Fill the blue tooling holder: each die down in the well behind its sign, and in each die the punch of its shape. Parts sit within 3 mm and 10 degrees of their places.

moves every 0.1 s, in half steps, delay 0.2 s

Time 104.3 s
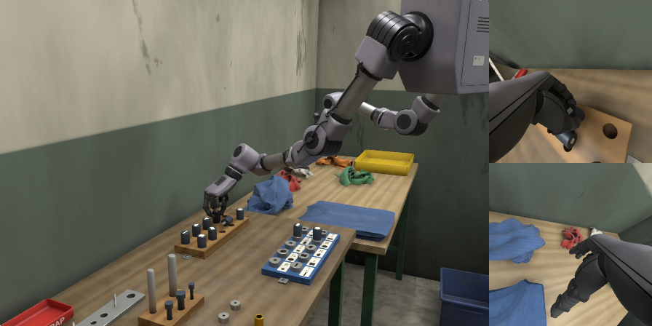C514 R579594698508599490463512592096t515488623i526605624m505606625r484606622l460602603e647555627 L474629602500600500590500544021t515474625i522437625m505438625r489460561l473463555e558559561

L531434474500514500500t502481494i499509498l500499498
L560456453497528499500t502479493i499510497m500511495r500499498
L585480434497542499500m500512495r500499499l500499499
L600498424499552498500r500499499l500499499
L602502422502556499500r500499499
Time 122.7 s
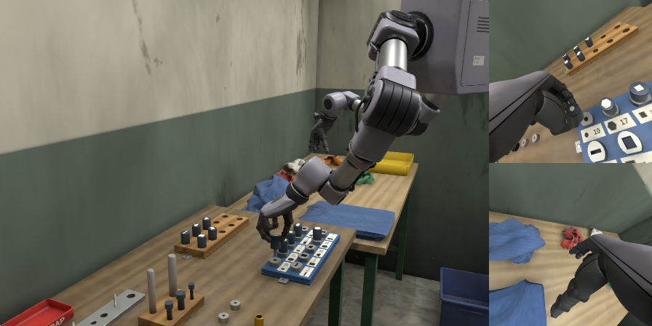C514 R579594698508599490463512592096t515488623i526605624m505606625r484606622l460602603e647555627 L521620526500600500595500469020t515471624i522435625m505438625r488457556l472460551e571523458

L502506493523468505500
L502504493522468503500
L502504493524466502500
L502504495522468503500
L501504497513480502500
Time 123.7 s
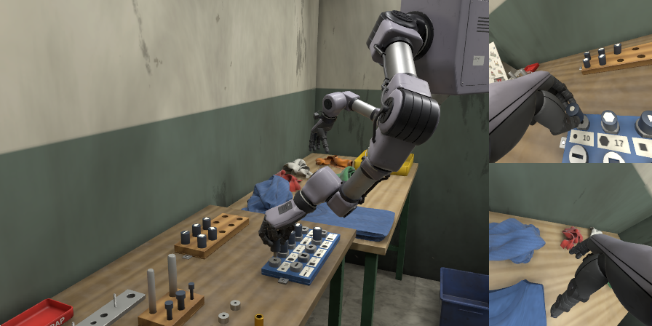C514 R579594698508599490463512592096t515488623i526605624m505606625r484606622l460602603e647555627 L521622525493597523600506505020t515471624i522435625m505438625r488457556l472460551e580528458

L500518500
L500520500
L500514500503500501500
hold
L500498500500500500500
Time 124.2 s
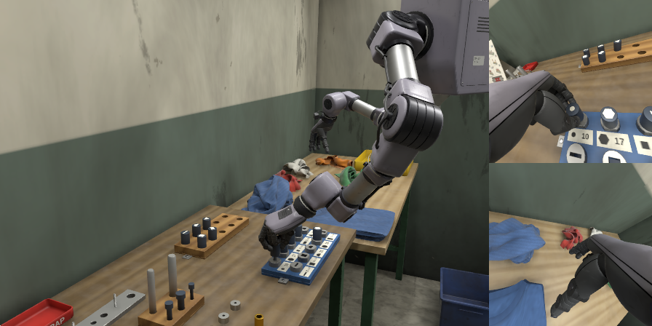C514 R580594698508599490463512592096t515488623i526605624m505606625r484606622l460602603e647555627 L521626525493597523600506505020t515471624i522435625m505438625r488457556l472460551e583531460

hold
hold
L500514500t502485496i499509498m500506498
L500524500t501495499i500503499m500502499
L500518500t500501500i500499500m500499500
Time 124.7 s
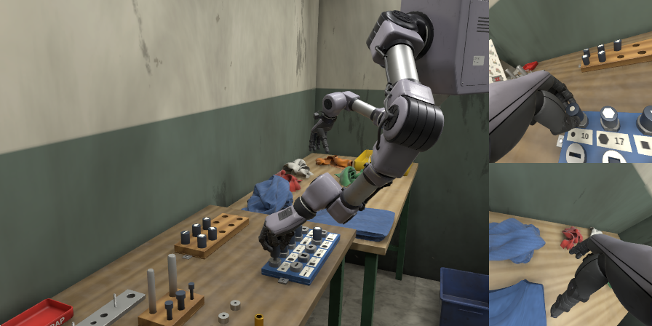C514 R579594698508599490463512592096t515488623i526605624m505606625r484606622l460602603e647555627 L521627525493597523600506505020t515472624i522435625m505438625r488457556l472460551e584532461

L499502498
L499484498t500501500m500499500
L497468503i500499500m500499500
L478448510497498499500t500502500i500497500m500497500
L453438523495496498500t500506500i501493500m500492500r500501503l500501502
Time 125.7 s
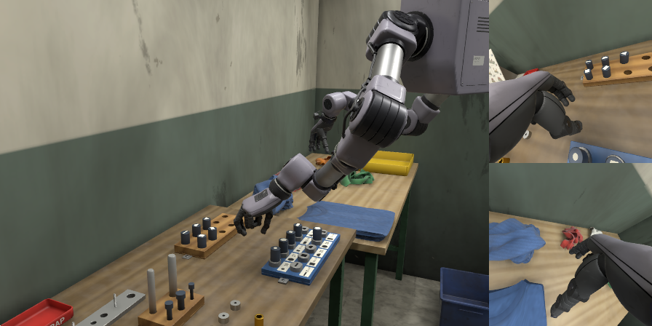C514 R579594698508599490463512592096t515488623i526605624m505606625r484606622l460602603e647555627 L500617535495599515599503509041t515481624i523425625m505425625r488458562l473461555e564533467

L374502564481490494500
L389508558486492496500
L407516550489494498500
L440528530
L472534516496498499500
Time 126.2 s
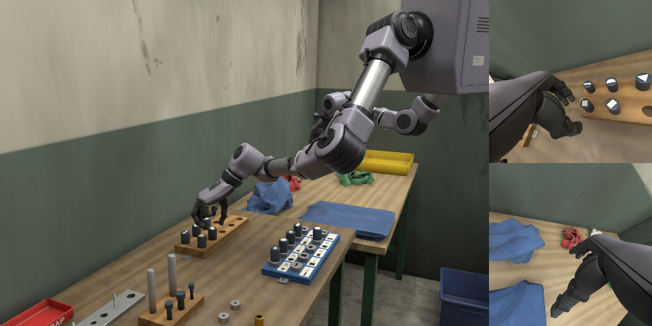C514 R579594698508599490463512592096t515488623i526605624m505606625r484606622l460602603e647555627 L470618550500600502599500516042t515482624i523425625m505425625r489460566l473462559e553553496

L493526505
hold
hold
hold
L499522498t500498500i500502500m500502500
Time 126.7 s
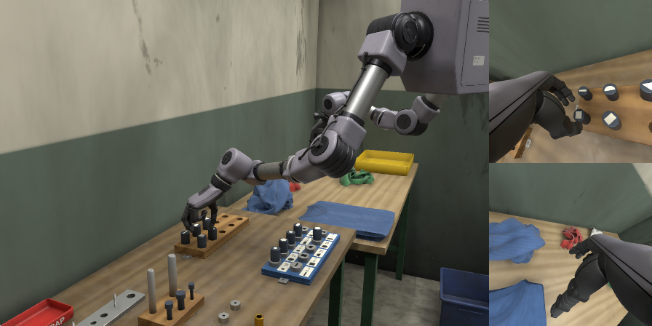C514 R579594698508599490463512592096t515488623i526605624m505606625r484606622l460602603e647555627 L467623552500600500599500516042t515482624i523425625m505425625r489460566l473462559e553557504

L499540498t500495500i500505500m500505500
L500546500
L500536500t500496500i500505500m500505500
L500522500t500496500i500505500m500505500
Lt500496500i500505500m500505500
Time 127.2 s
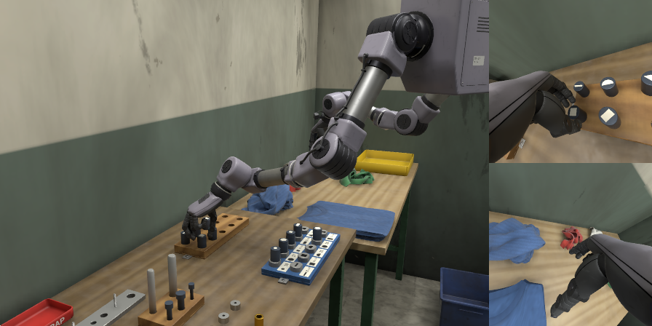C514 R579594698508599490463512592096t515488623i526605624m505606625r484606622l460602603e647555627 L466631552500600500599500516032t515477624i523430625m505430625r489460566l473462559e555559509

Lt500496500i500505500m500505500
Lt500496500i500505500m500505500
Lt500501500i499505500m500505500
Lt500499500i500502500m500501500
Lt501490497i500504498m500503498r500500499l500500499
Lt502480495i499507497m500505497r500500497l500500497
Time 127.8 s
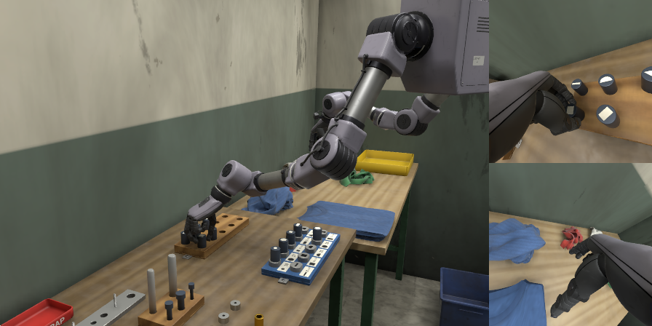C514 R579594698508599490463512592096t515488623i526605624m505606625r484606622l460602603e647555627 L466632552500600500599500516023t515476625i522437626m505438626r489460566l473462559e555560510

Lt502476493i499510497m500509496
Lr500500497
L500496500i499512496r500500497l500500498
L500488500m500510496l500500498
L498476501r500500497l500500498
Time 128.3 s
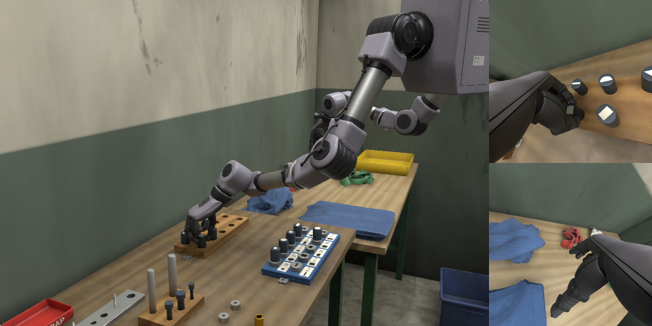C514 R579594698508599490463512592096t515488623i526605624m505606625r484606622l460602603e647555627 L467632552500600500599500517020t515472624i522436626m505437625r489460562l473462556e555560509

L498460501r500499497l500499498
L502444499
L521430495r500499498l500499498
L548424487500502500500
L584442479
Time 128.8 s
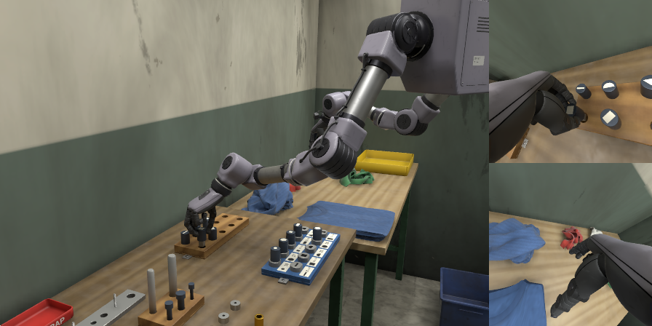C514 R579594698508599490463512592096t515488623i526605624m505606625r484606622l460602603e647555627 L467622552500600500599500517020t515472624i522436625m505438625r488459558l473461553e553556501

L610464474500504500500m500509496r500499499l500499499
L623482471499504498500
L627492468499506498500
L627498468
L628500467499504498500
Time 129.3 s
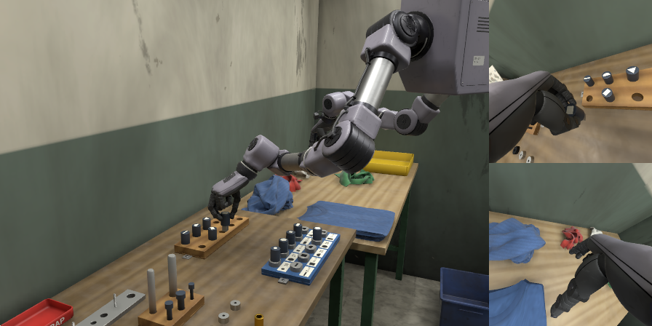C514 R580594698508599490463512592096t515488623i526605624m505606625r484606622l460602603e647555627 L491611546499600500599501514020t515472624i522437625m505438625r488458556l472460551e562546479

L625502470501506497500
L625502469502506499500
L625510469500504500500
L617518471499504498500
L595532479
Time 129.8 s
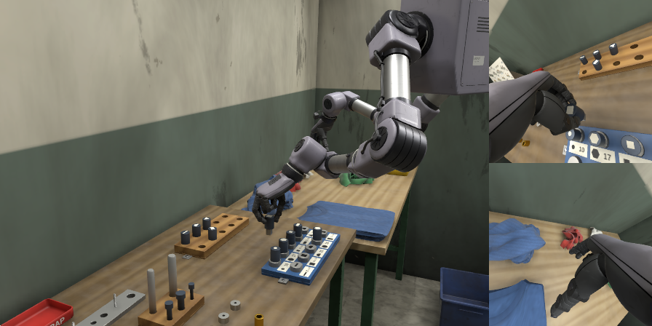C514 R579594698508599490463512592096t515488623i526605624m505606625r484606622l460602603e647555627 L527612536499600500600501509020t515472624i522437625m505438625r488458556l472460551e592544469

L568544482
L535544492500502500500
L511534496
L500520500
hold
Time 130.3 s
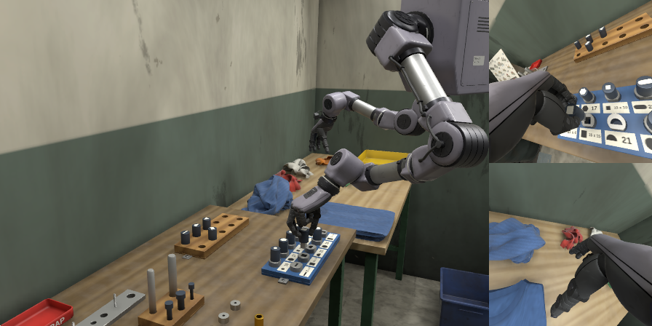C514 R580594698508599490463512592096t515488623i526605624m505606625r484606622l460602603e647555627 L542621533500600499600500507020t515472624i522437625m505438625r488458556l472460551e614545473

hold
hold
L499504498502500499500
L499510498
L499516498502500499500
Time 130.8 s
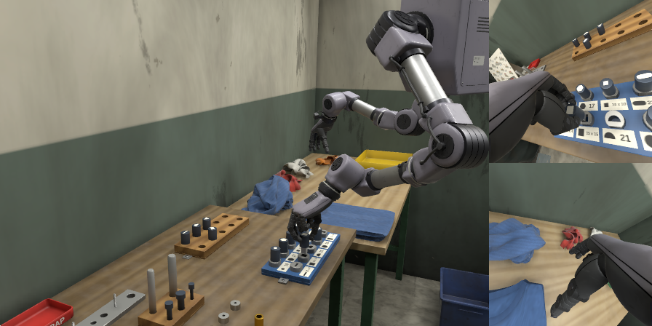C514 R579594698508599490463512592096t515488623i526605624m505606625r484606622l460602603e647555627 L542623533500600500600500507020t515472624i522437625m505438625r488458556l472460551e613545474

L499518503
L501512502
Lt504478493r500499500
L499498498
hold
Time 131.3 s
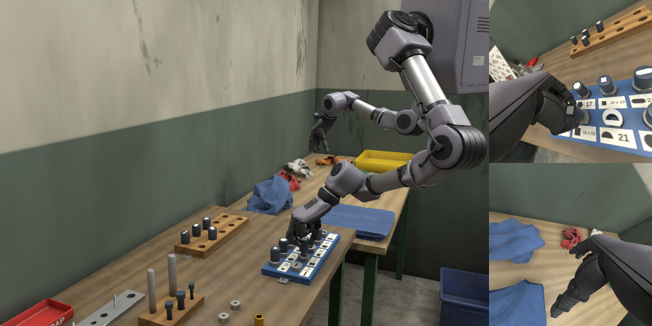C514 R579594698508599490463512592096t515488623i526605624m505606625r484606622l460602603e647555627 L542626533500600501600500507020t515472624i522436625m505438625r488457556l472460551e613546474

L500502500t502484495i499509497m500507497
L500514500t500494499i500503499m500502499
L500524500t499500500i500499500m500499500
L498518501t500501500
L500504500m500499500
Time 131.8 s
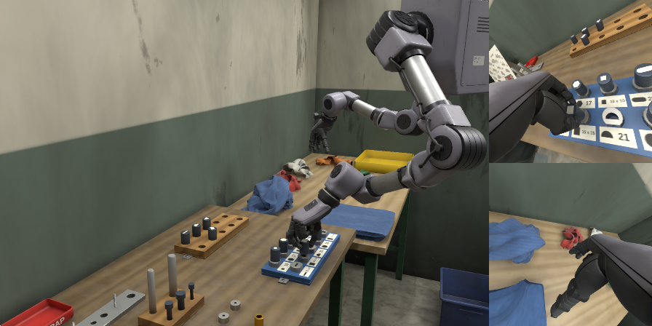C514 R579594698508599490463512592096t515488623i526605624m505606625r484606622l460602603e647555627 L542629533500600501600500507022t515473625i522435625m505437625r488457556l472460551e613547475

L500488500t500501500i500499500m500499500
L500476500t500502500i500497500m500497500
L492454503t500506500i501493500m500493500r500501503l500501502
L479440505500498500500t500508500i501491500m500490500r500501505l500501504
L438454516500492500500t500505500r500501505l501502505
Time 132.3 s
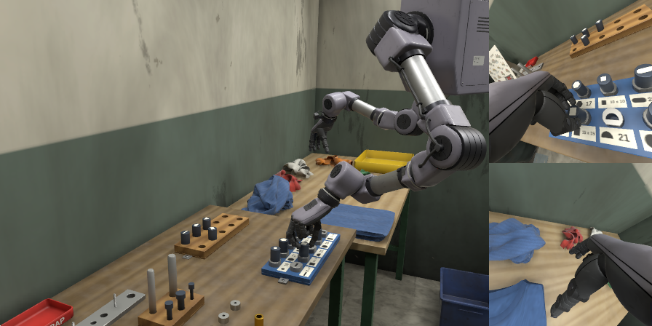C514 R580594698508599490463512592096t515488623i526605624m505606625r484606622l460602603e647555627 L542625533500600501600500507029t515477625i522431625m505433625r488457557l472460552e612546474

L397478528500486500500r500501505l500501505
L373494537498484501500r500501505l500501504
L373498537498482501500r500501504
L375498536498480501500
L373498537498478501500
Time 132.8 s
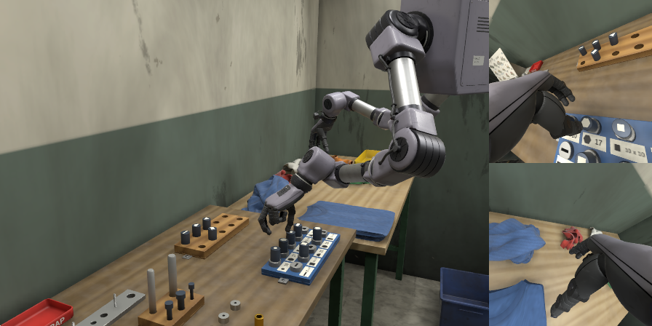C514 R579594698508599490463512592096t515488623i526605624m505606625r484606622l460602603e647555627 L514619541500600501598499520042t515482625i523425626m505425625r489459565l473462559e586551477

L375498536500478500500
L375500536500476500500
L374500534498478501500
L377500535499480503500
L377500535499480503500
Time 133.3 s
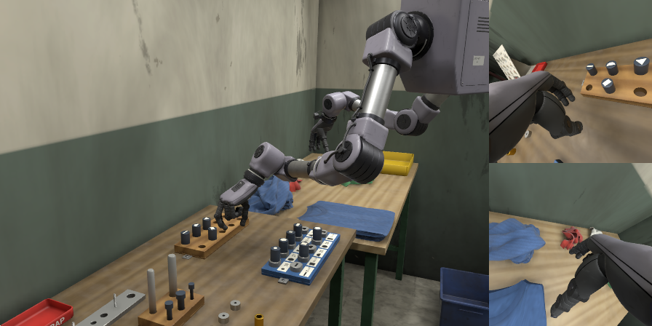C514 R579594698508599490463512592096t515488623i526605624m505606625r484606622l460602603e647555627 L481618550501600500592499539042t515482625i523425625m505425625r489460566l473462559e562558497

L380502534499482503500
L392506532499486503500
L414512526499490503500
L448522516
L479526507500498500500
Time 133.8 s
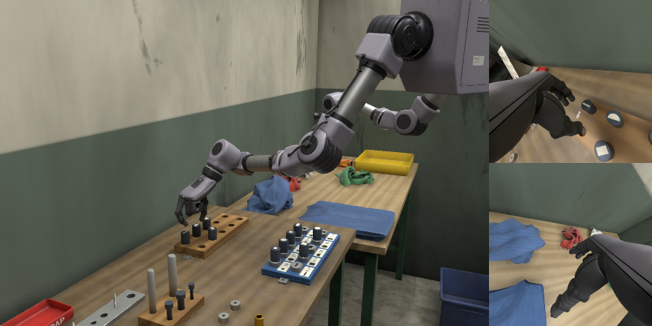C514 R579594698508599490463512592096t515488623i526605624m505606625r484606622l460602603e647555627 L456619557500600500586500551042t515482625i523425625m505425625r489460566l473462559e546558525

L496522501
hold
hold
hold
hold
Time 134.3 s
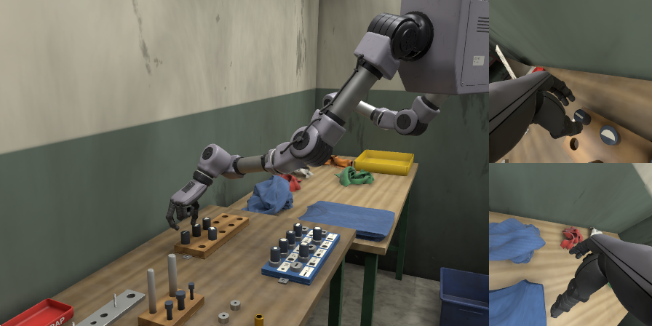C514 R579594698508599490463512592096t515488623i526605624m505606625r484606622l460602603e647555627 L453623558500600500586500552042t515482625i523425625m505425625r489460566l473462559e544557531

hold
L503502501
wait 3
L500520500t500498500i500502500m500501500
L500538500498500501500t500495500i499505500m500505500
L501544502t500495500
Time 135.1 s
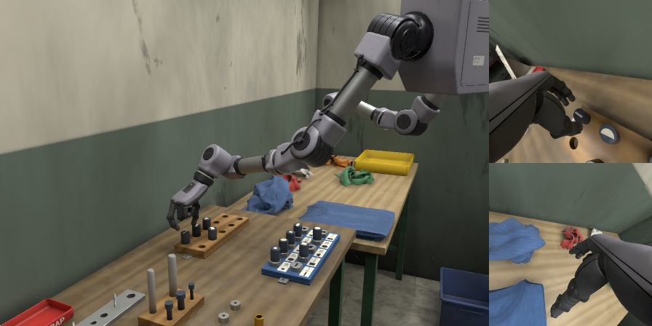C514 R579594698508599490463512592096t515488623i526605624m505606625r484606622l460602603e647555627 L453623558500600500586500551042t515482625i523425625m505425625r489460566l473462559e545557532

L498536501t500495500i499505500m500505500
L498520501t500495500i499506500m500505500
Lt500496500i499506500m500505500
L500500500t500495500i499506500m500505500
L499500498t500495500i499506500m500505500
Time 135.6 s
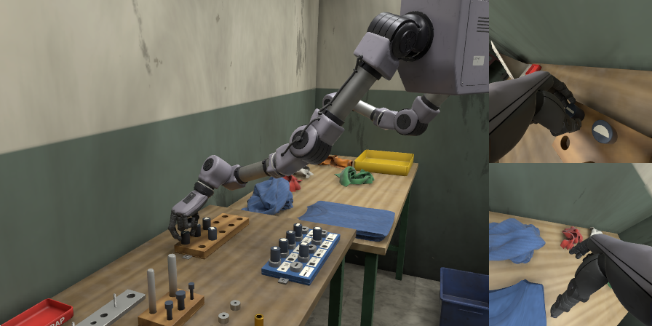C514 R579594698508599490463512592096t515488623i526605624m505606625r484606622l460602603e647555627 L453632559500600499586500552027t515474625i522433626m505432625r489460566l473462559e545557537

Lt500500499i500501500m500505500
Lt500494498i500504498m500502499
Lt501485496i499507498m500504498r500500498l500500498
Lt502477493i499510497m500507496r500500497
Lt502477493i499511497m500508496l500500497
Li499512496m500510496r500500497
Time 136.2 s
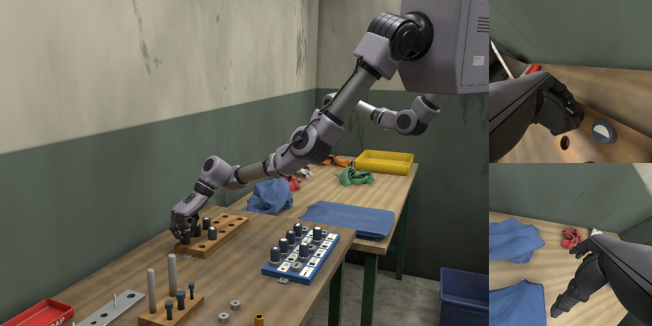C514 R579594698508599490463512592096t515488623i526605624m505606625r484606622l460602603e647555627 L453632558500600499586500552021t515472624i522436626m505436625r489459564l473462558e545557537

Lr500500497l500500498
Lt503478493l500500498
Lr500500497l500500498
L498498501
Lr500499497l500499498
hold
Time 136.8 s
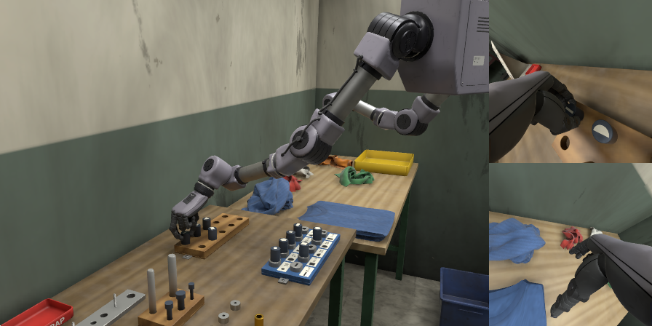C514 R579594698508599490463512592096t515488623i526605624m505606625r484606622l460602603e647555627 L453632558500600499586500552020t515472624i522437625m505436625r488459559l473462554e545557537

hold
L497488499r500499499l500499499
L497474499
L497458499
L504446499r500499499l500499499
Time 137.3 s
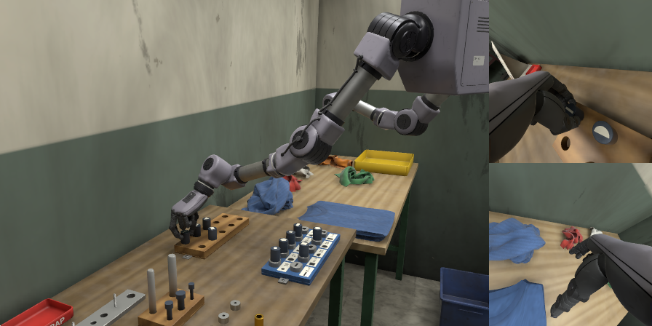C514 R579594698508599490463512592096t515488623i526605624m505606625r484606622l460602603e647555627 L453628558500600499586500551020t515472624i522437625m505436625r488458556l472461552e544557535

L522432490
L547426477
L580440461500498500500
L603464451
L619484445501498497500
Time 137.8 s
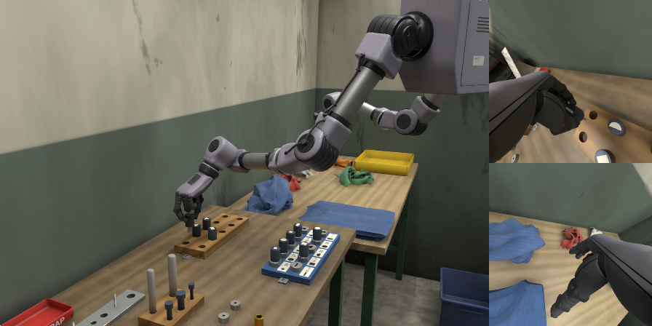C514 R579594698508599490463512592096t515488623i526605624m505606625r484606622l460602603e647555627 L461613554499600499585501552020t515472624i522437625m505436625r488457556l472460551e548558516

L620492443501498497500
L618496443
L618500443499496498500
L618502443
L620502443
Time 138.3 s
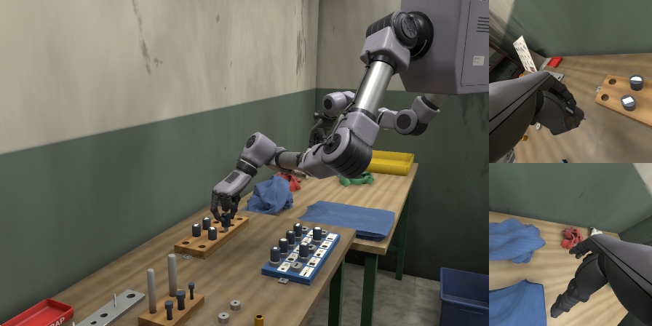C514 R579594698508599490463512592096t515488623i526605624m505606625r484606622l460602603e647555627 L492611540499600500584501553020t515472624i522437625m505436625r488457556l472460551e561552487

L621502440501498497500
L618502443501496497500
L616506444
L613514447500498500500
L585534459500498500500
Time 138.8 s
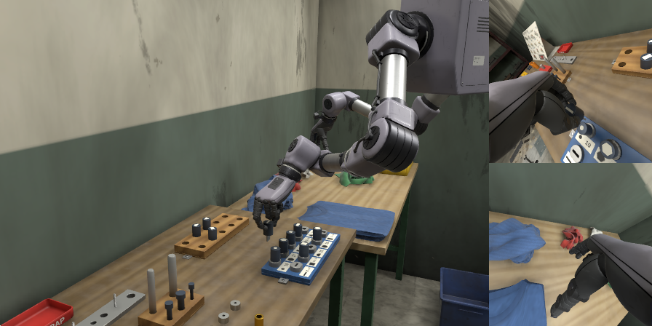C514 R579594698508599490463512592096t515488623i526605624m505606625r484606622l460602603e647555627 L522611525500600500583500555020t515472624i522437625m505436625r488457556l472460551e582543469

L556548474
L525548487
L507536495
L498520501
hold
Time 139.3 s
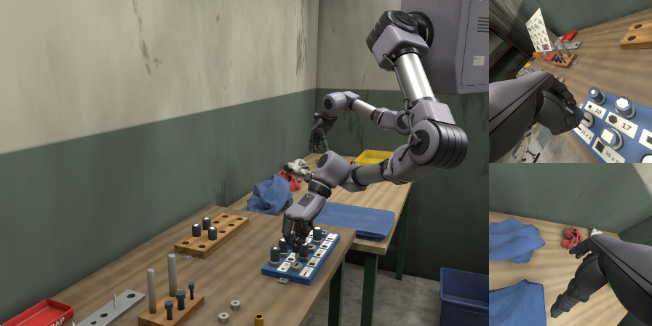C514 R580594698508599490463512592096t515488623i526605624m505606625r484606622l460602603e647555627 L535621519500600500583500556020t515472624i522437625m505436625r488457556l472460551e601545470

L500500500
hold
hold
L500504500
L500512500499502503500
L500516500
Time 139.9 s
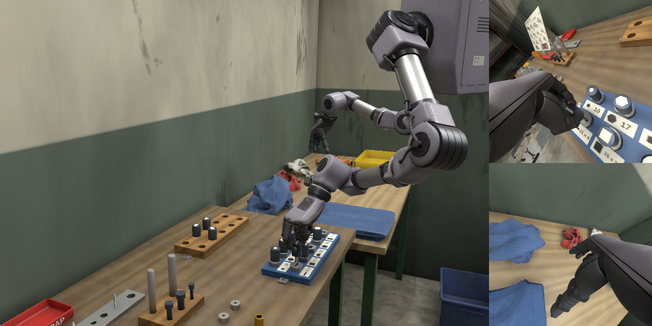C514 R579594698508599490463512592096t515488623i526605624m505606625r484606622l460602603e647555627 L535623519500600500583500556020t515472624i522437625m505436625r488457556l472460551e601545471

L502518499
L500512500
L500504500
Lt504478493
hold
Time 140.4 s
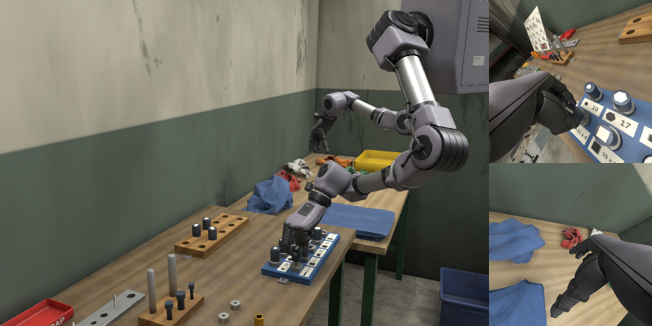C514 R579594698508599490463512592096t515488623i526605624m505606625r484606622l460602603e647555627 L535626519499600500583501555020t515472624i522437625m505436625r488457556l472460551e603547473

L500502500t503483496i499509498m500507497
L500514500t500494499i500503499m500502499
L500524500t499500500i500500499m500499500
L500518500t499501500i500499500
L500502500m500499500
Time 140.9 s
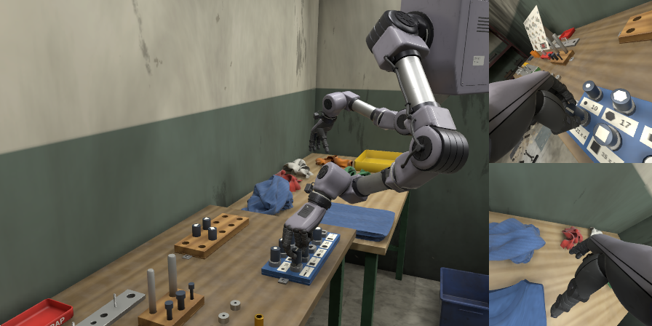C514 R579594698508599490463512592096t515488623i526605624m505606625r484606622l460602603e647555627 L535629519499600500583501555023t515473625i522435625m505435625r488457556l472460551e603548474

L500488500t500501499i500499500m500499500
L498478501t500502500i500497500m500497500
L486462509500504500500t500506500i501493500m500493500r500501503l500501502
L471452519500508500500t500508500i501491500m500491500r500502506l501502505
L441462542500516500500t500506500r500503507l501502506
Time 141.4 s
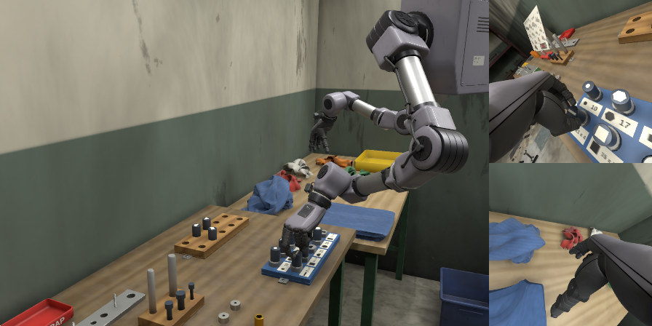C514 R580594698508599490463512592096t515488623i526605624m505606625r484606622l460602603e647555627 L534625519499600500584501555029t515476625i522432626m505432625r488457556l472460551e602547472

L414482562500524500500r500502506l500501505
L395494575500532500500r500501504l500500504
L396498573500536500500r500500503
L396498573500540500500
L395498575500542500500
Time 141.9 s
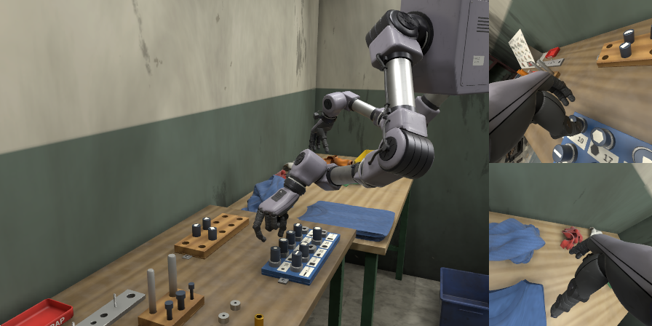C514 R579594698508599490463512592096t515488623i526605624m505606625r484606622l460602603e647555627 L513620534499600500594501534042t515482625i523425626m505425625r489460565l473462559e582551477

L396498573500542500500
L395500575500542500500
L396500573500540500500
L395500575500540500500
L396498573500536500500
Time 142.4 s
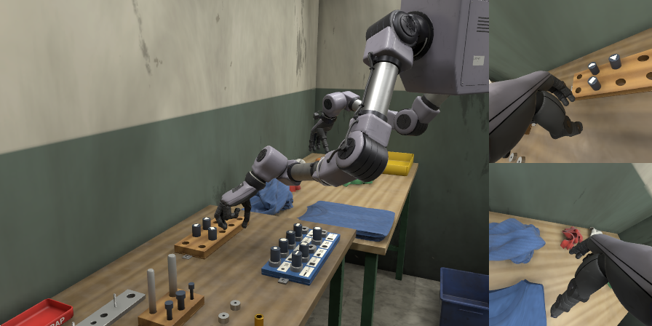C514 R579594698508599490463512592096t515488623i526605624m505606625r484606622l460602603e647555627 L486620554500600499600500498042t515482625i523425626m505425625r489460566l473462559e563555491

L402500571502532499500
L416502562503526501500
L431506552501520502500
L458516532501512502500
L479520518500506500500
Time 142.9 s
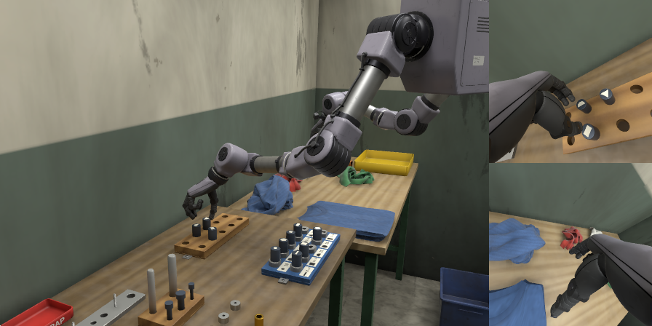C514 R579594698508599490463512592096t515488623i526605624m505606625r484606622l460602603e647555627 L463620570500600500596500472042t515482625i523425626m505425625r489460566l473462559e550558513

L495516504
hold
hold
L502502499
L502502499
hold
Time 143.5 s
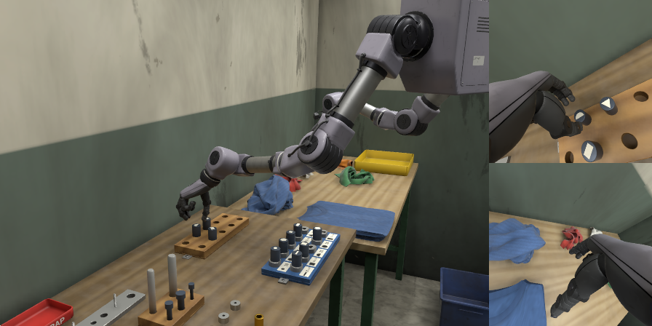C514 R579594698508599490463512592096t515488623i526605624m505606625r484606622l460602603e647555627 L460623573500600500595500469042t515482625i523425626m505425625r489460566l473462559e548558518

hold
L502502499
hold
hold
hold
L500518500t500498500i500502500m500502500
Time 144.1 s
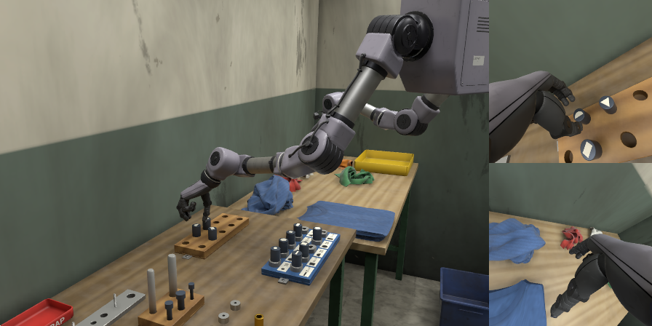C514 R579594698508599490463512592096t515488623i526605624m505606625r484606622l460602603e647555627 L460623573500600500595500469042t515482625i523425626m505425625r489460566l473462559e549558518

L500538500t500494500i499505500m500505500
L500544500i499506500m500505500
L501536502t500495500i499506500m500505500
L500520500t500495500i499506500m500505500
Li499506500m500505500
